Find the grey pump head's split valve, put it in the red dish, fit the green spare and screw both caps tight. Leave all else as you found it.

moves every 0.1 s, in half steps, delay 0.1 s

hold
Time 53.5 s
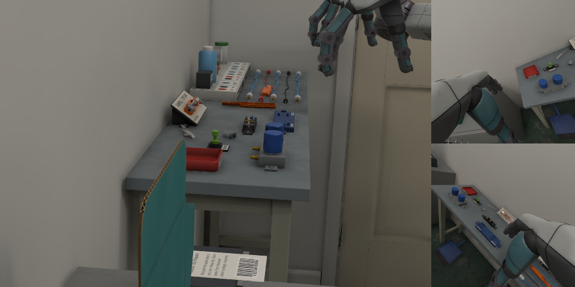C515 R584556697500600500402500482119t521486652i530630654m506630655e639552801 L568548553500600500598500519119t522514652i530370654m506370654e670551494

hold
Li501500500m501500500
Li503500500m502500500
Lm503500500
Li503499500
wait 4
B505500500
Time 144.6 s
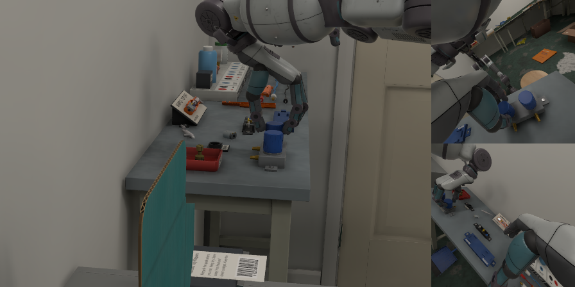C515 R559556693500600500402500482119t521486652i530630654m506630655e615552797 L535589608500600500400500495033t522470653i534417655m509417655e596521549

L500498500500436500500m500495499
L502500499500418500500t500502500m500497499
L501498497500402500500i500498500m500498500e543504418
L501496497501392502500t499499500
L502494499501390502500i500500499e565484404
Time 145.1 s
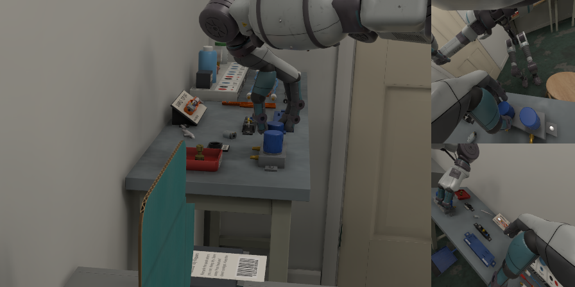C515 R559556693500600500402500482119t521486652i530630654m506630655e615552797 L534588608500600498432499427040t522473653i534412655m509413654e604521533

L502496499503390501500t499499500e574470408
L502498499504390502500e580456417
L502500499504396502500
L503500501502402503500e571430455
L503502501502410503500
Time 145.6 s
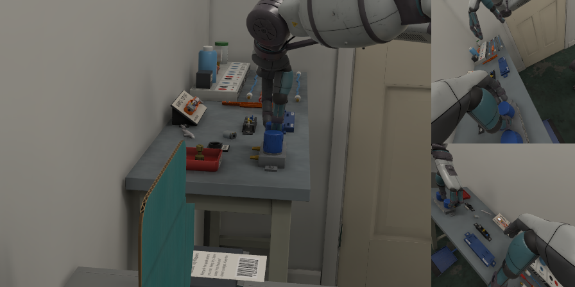C515 R560556693500600500402500482119t521486652i530630654m506630655e615552797 L534588607501600499522498402039t521472653i534413654m509412655e622508515

L503498501502420503500e548394512
L503500501501428502500
L503500501499434503500
L502500499499446503500e520388577
L502500499499458503500e513436546
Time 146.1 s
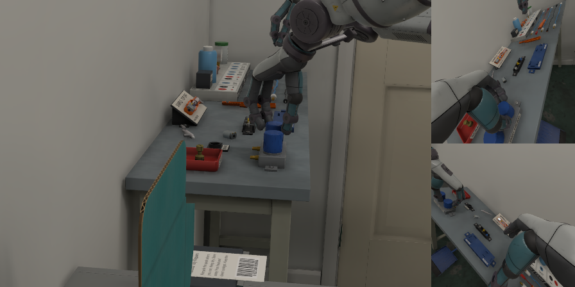C515 R560556693500600500402500482119t521486652i530630654m506630655e615552797 L535587608500600500575500434039t521472653i534413654m509412655e631479527

L502502499498464501500e505478516
L501502497498466501500e502494503
L499502498498468501500e500496504
L500500500500468500500e500494507
L502500503500460500500e496500505
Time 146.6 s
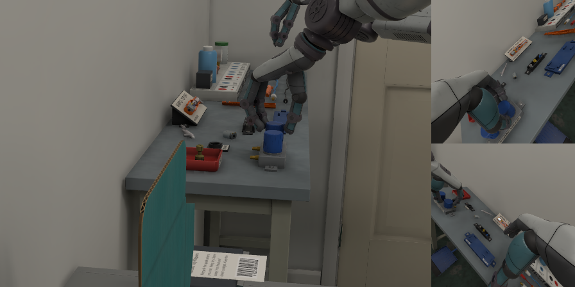C515 R560556693500600500402500482119t521486652i530630654m506630655e615552796 L535588607501600500592500460039t521472653i534413654m509412655e631476529

L501500502498448501500e488518496
L498502501498440501500e478536488
L497504499499436503500e469546489
L498504501498422501500e454556498
L501504502500410500500e440564517
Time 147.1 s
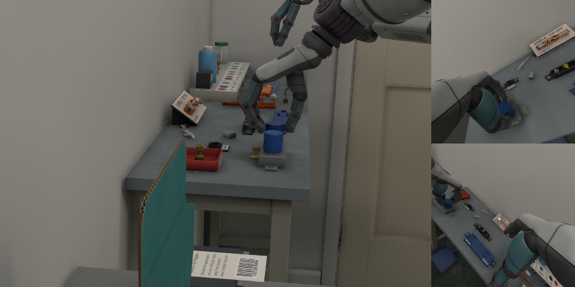C515 R560556693500600500402500482119t521486652i530630654m506630655e615552797 L535588607500600500599500516039t521472653i534413654m509412655e625486527

L502504503497412499500e434570523
L502506503497424499500e437574523
L501504502497452499500e457552518
L503504501499480498500
L503500501
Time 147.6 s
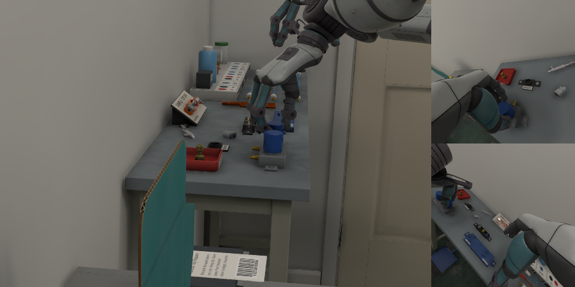C515 R559556693500600500402500482119t521486652i530630654m506630655e615552797 L534589608499600500576500565039t521472653i534413654m509412655e613500531

hold
hold
hold
Lt500497500i500502501m500503500
L500500500t500494500i500504501m500505500
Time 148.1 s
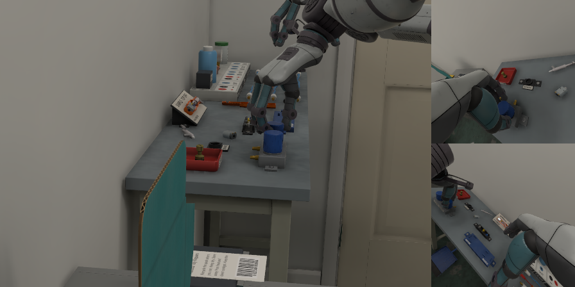C515 R559556693500600500402500482119t521486652i530630654m506630655e615552797 L535589608500600500576500565038t521471653i534413654m509413655e613500531

Lm500505500
Lt500499500i500507500m500505500
Lt500501500i500507500m500505500
L500500500500502500500t500495499i499504499m500502499
L500500500500516500500t501485497i499506498m499504498
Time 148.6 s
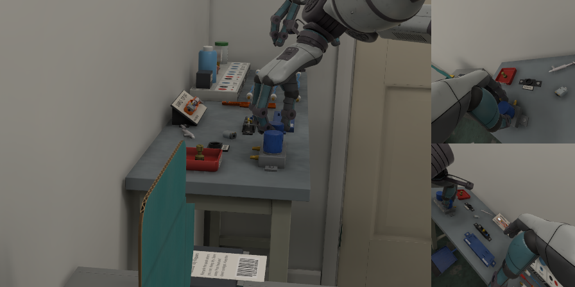C515 R559556693500600500402500482119t521486652i530630654m506630655e615552797 L535589608500600500576500565030t521470654i534419656m509419655e613500531

L501502502500536500500t502477494i498509497m499507497
L500500500500556500500t502476494i498510497m499508497
L500500500502572499500t502477494i498512497m500510497e543516437
L500500500502584499500
L500500500502592499500e553522431
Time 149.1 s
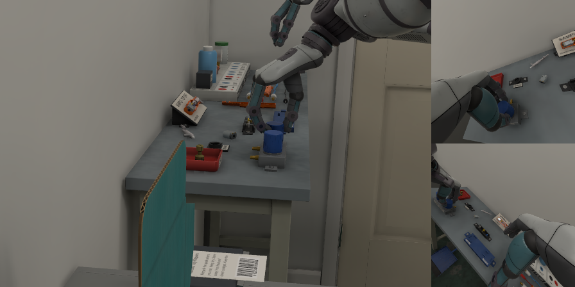C515 R560556693500600500402500482119t521486652i530630654m506630655e615552797 L535589608500600499599500517028t521466653i534418655m509419655e621503518

L502500499503586501500e545516448
L502500499503574501500
L500500500503568498500e521522470
L500500500503564498500
L501500502503562498500
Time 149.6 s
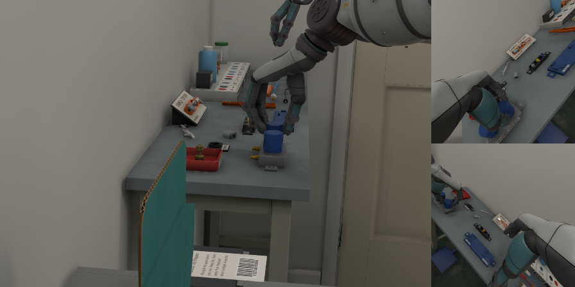C515 R559556693500600500402500482119t521486652i530630654m506630655e615552797 L535589608500600499587500450028t521466653i534418655m509419655e629509509

L501500502502562499500e493576478
L501500502502562499500e486606478
L501500502502564499500e477612491
L501500502502570499500
L501500502502574499500
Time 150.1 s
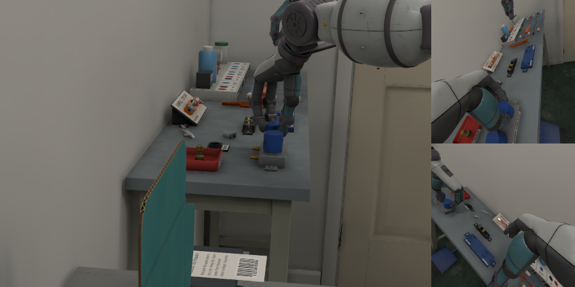C515 R559556693500600500402500482119t521486652i530630654m506630655e615552797 L535589607499600500545500411028t521466653i534418655m509418655e625532505

L501500502499580498500e454546536
L501500502499588498500
L499500503499596498500e434528568
L499498503499604498500
L501498502497608499500e427502594
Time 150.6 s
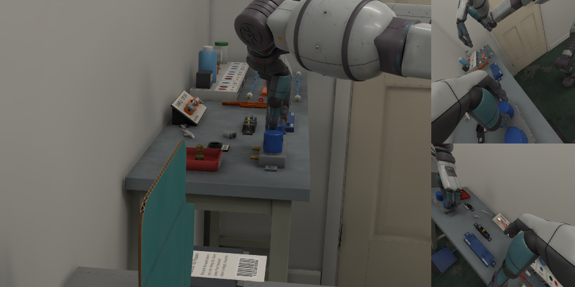C515 R559556693500600500402500482119t521486652i530630654m506630655e615552796 L534589607499600501465501406028t521467653i534418655m509419655e611542519

L501500502497610499500e428480603
L501498502496610500500
L501498502496610500500e444460599
L501498502494604499500e460430589
L501498502493588500500e476410574
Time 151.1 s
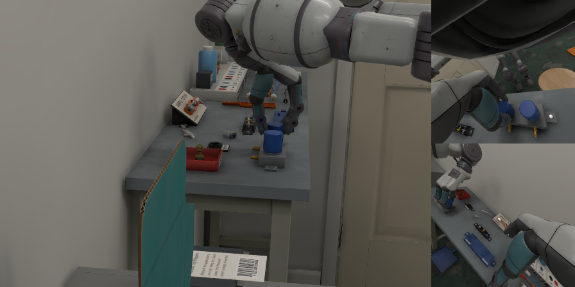C515 R559556693500600500402501482119t521486652i530630654m506630655e615552797 L535589608500600502403501478028t521467654i534419655m509419655e596534543

L500498500494562502500e488424552
L500498500496530500500
hold
hold
L501498497
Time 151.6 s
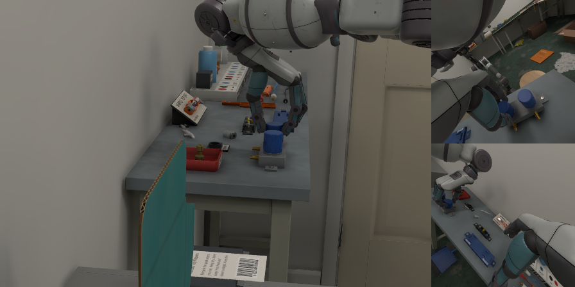C515 R559556693500600500402500482119t521486652i530630654m506630655e615552797 L535589608501600501400501506027t522467654i534418655m509419655e595525550

hold
hold
L501496497
L501494497
hold
hold
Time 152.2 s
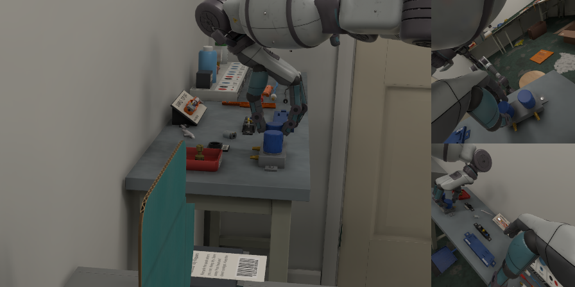C515 R559556693500600500402500482119t521486652i530630654m506630655e615552797 L535589608500600500400500505028t521467654i534418655m509419655e595525550

Lt501485496i499508497m500506497e503482501
Lt500497499i500502499m500502499
Lt500501500i500499500m500499500e503478505
L500494496500498500500e503476505
L501496497500484500500t501500500i500499500m500499500e505484497
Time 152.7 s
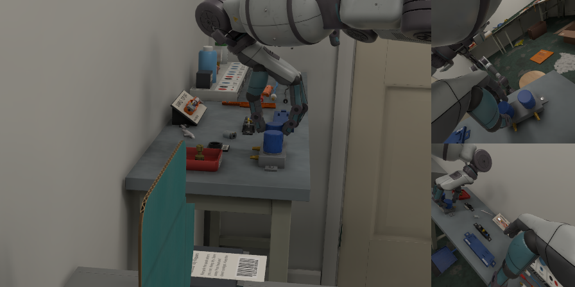C515 R559555693500600500402500482119t521486652i530630654m506630655e615551797 L535589608500600500400500505031t521469654i534417655m509417655e595520550

L501498497498466501500t501500500i500499500m500499500
L501498497498444501500t501503500i500496500m500496500
L501498497500426500500t501504500i500494500m500495500
L501498497503410501500t500504499i500496499m500496499
Re500498500 L501496497501398502500t500501499m500499499e547498413
